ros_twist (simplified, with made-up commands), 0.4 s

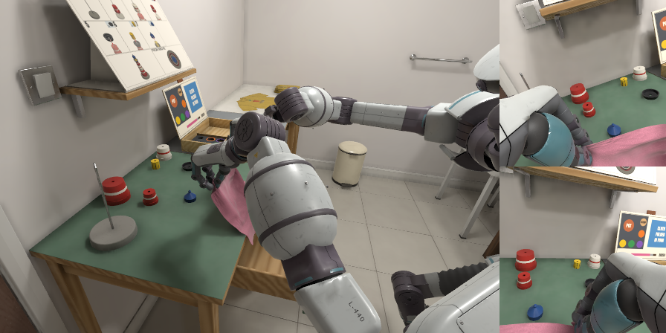R 843 -81 954, 29 31 -91, 88 -46 13, 0, tips 18 46 154, 30 57 153, 5 63 154. L 846 101 955, 12 -29 -95, -99 -3 -11, 0, tips 21 -49 154, 30 -65 156, 5 -62 153. Base. Camera 611 691 1359, 19 -85 -49, -97 -24 3

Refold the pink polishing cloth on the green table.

right_twist: {linear: {x: 0.124, y: -0.001, z: -0.060}, angular: {x: 0.04, y: 0.05, z: 0.03}}
right_gripper: {position: 0.000}
right_thumb: {thumb_x: 0.000, thumb_y: 0.000, thumb_z: 0.000}
right_index: {index_x: 0.000, index_y: 0.000, index_z: 0.000}
right_middle: {middle_x: 0.000, middle_y: 0.000, middle_z: 0.000}
left_twist: {linear: {x: 0.124, y: 0.000, z: -0.062}, angular: {x: 0.02, y: 0.07, z: -0.02}}
left_gripper: {position: 0.000}
left_thumb: {thumb_x: 0.000, thumb_y: 0.000, thumb_z: 0.000}
left_index: {index_x: 0.000, index_y: 0.000, index_z: 0.000}
left_middle: {middle_x: 0.000, middle_y: 0.000, middle_z: 0.000}
cmd_vel: {linear: {x: 0.000, y: 0.000}, angular: {z: 0.000}}
